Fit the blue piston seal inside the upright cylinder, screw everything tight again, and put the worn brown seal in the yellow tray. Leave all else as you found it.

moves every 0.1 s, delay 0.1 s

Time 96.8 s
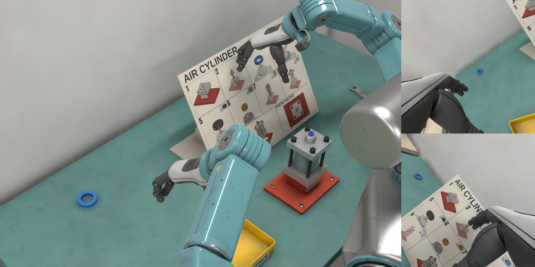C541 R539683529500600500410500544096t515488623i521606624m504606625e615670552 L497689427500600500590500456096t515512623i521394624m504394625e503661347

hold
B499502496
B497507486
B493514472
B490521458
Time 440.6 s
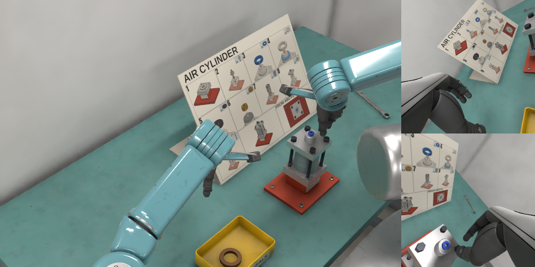C541 R572694492500600500534500594008t515531624i515562625m506544570e634633478 L502701455500600500527500404058t515490624i521417626m504417625e471676374

R486497499500443500500m500500502e536520524
R486500500499444500500m500500502
R486501501499444500500m500500502
R486501501499443501500m500500502
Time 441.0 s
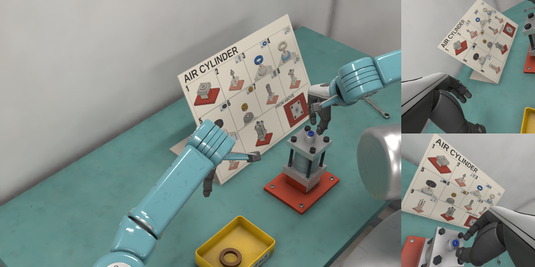C541 R566693491501600500454500589009t515530624i515564625m506543573e648643488 L502701455500600500527500404058t515490624i521417626m504417625e471676373

R486501500499443501500e525532518
R486501501499445500500e515531516
R486501501499446500500e503530515
R486502501499446501500e492531515
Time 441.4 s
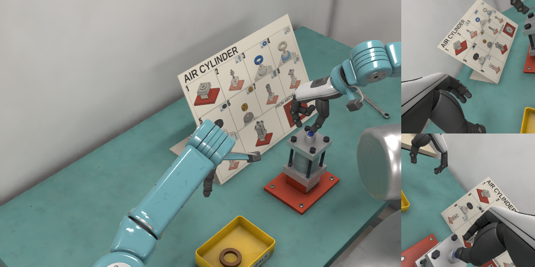C541 R560693491501600501404501529009t515530625i515564625m507543574e654656495 L502701455500600500527500404058t515490624i521417626m504417625e471676373

R487502501499445501500e480529514
R490506501499445500500e469529512
R494511500500444500500e463528509
R497514500500443500500e457523504
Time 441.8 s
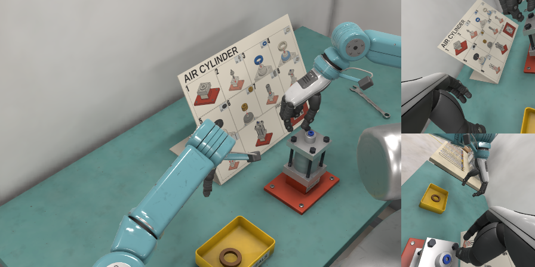C541 R556694491501600500408501461009t515529625i515564625m507543574e647665499 L502701455500600500527500404058t515490624i521417626m504417625e471676373

R499514500500442500500e451516498
R500512500500442500500e448506491
R500510500500443500500t500502500i500498500e444501485
R499507500501452500500t500506500i501495500e451499483
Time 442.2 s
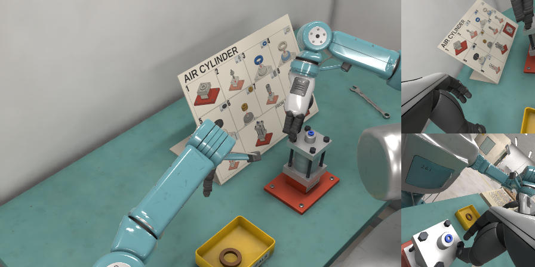C541 R556700491499600499477499403009t515530625i515564625m507543574e622672497 L502701455500600500527500404058t515490624i521417626m504417625e471676374

R500505499501464499500e463498484
R501502500502479499500t500502499i500498499e477497490
R500501500501491499500t500504498i500495498m500500499
R500501501t501510497i501490497m500500497
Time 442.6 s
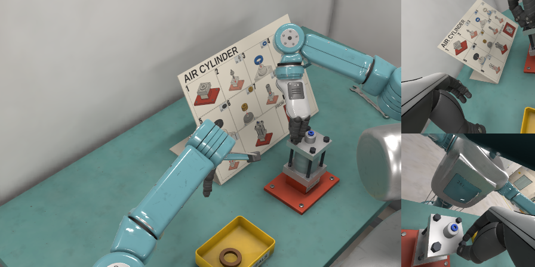C541 R556701491500600499511500401004t515534624i516560625m506544574e612671492 L502701455500600500527500404058t515490624i521417626m504417625e471676374

Rt501513496i502488496
R500500500501501500500i502488496m500500497
Rt501512496i502487495m500500497
Rm500500497
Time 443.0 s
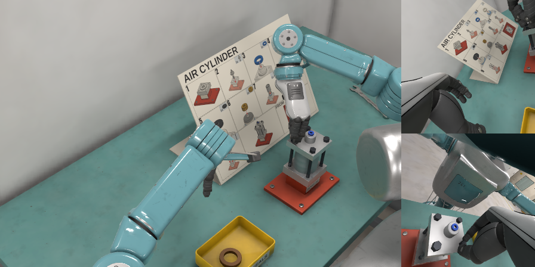C541 R556701491500600500512500401001t515536624i516559625m507544570e612671492 L502701455500600500527500404058t515490624i521417626m504417625e471677374

R500500501500508500500t502512496m500500497
R500501501500529500500i502488496m500500497
R500501501500547500500e550500519
R501500501500555500500t501512496m500500497
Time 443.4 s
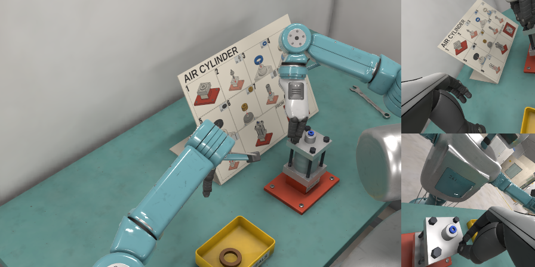C541 R556701491500600501476501403000t516536623i516559625m507544566e622672497 L502701455500600500527500404058t515490624i521417626m504417625e471677374

R500501501500556500500
R500501501500556501500e553491506
R501500501499556501500m500501498
R501501501499555501500
